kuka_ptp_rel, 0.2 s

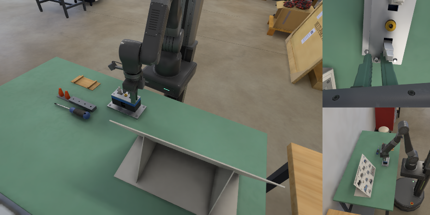R joints -11 29 115 0 36 -92, 401 2 92, 0 0 -100, -97 -23 0, 13. Torso joints 506. Base. Camera 852 330 612, -64 -28 -71, -46 88 7

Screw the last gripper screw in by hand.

PTP_REL {A1 -0.02, A2 0.04, A3 -0.08, A4 0.09, A5 0.09, A6 -2.83}
GRIP(0.0)
